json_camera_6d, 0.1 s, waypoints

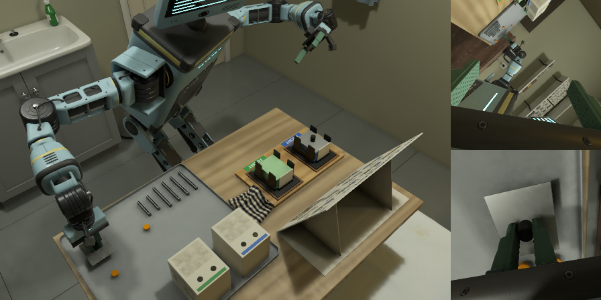R -385 283 1152, 3 72 69, -75 48 -46, 17. L 306 -370 1482, -51 74 -44, 35 -29 -89, 110. Base. Camera 1029, -4 -72 -69
{"right": {"position": [-0.385, 0.283, 1.152], "rotation": [0.662, 0.505, -0.554, -0.749, 0.478, -0.459], "gripper": 0.017}, "left": {"position": [0.306, -0.370, 1.482], "rotation": [0.783, 0.612, 0.109, 0.350, -0.289, -0.891], "gripper": 0.110}, "base": [0.000, 0.000, 0.000]}

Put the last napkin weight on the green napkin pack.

{"right": {"position": [-0.247, 0.201, 1.171], "rotation": [0.655, 0.504, -0.563, -0.754, 0.477, -0.452], "gripper": 0.007}, "left": {"position": [0.306, -0.371, 1.482], "rotation": [0.781, 0.615, 0.105, 0.347, -0.289, -0.892], "gripper": 0.110}, "base": [0.000, 0.000, 0.000]}
